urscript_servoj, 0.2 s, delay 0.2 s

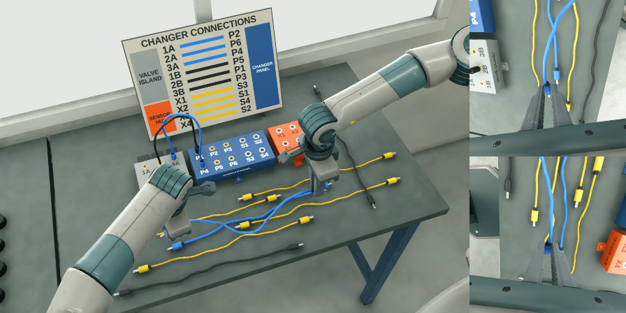R joints 111 16 -109 107 -73 78 5, 524 -32 79, -3 -9 -100, 98 -17 -1, 13. L joints 109 58 -107 115 -94 82 -33, 591 349 90, 22 8 -97, -98 1 -22, 13. Torso joints 597. Base. Camera 43 413 1053, 55 -25 -80, -46 -89 -4
servoj([1.9327, 0.2836, -1.9009, 1.8676, -1.2771, 1.3599, 0.0838]) # right
rq_move(229) # right
servoj([1.9075, 1.0077, -1.8683, 2.0116, -1.6487, 1.4343, -0.5728]) # left
rq_move(228) # left
set_torso([0.597])
set_base([0.000, 0.000, 0.0000])

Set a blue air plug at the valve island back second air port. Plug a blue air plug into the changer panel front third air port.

servoj([1.7756, 0.4638, -1.7399, 1.7392, -1.3295, 1.0344, -0.1727]) # right
rq_move(255) # right
servoj([1.7742, 1.0519, -1.7128, 1.5633, -1.2210, 1.1862, -0.9560]) # left
rq_move(255) # left
set_base([0.000, 0.000, 0.0003])
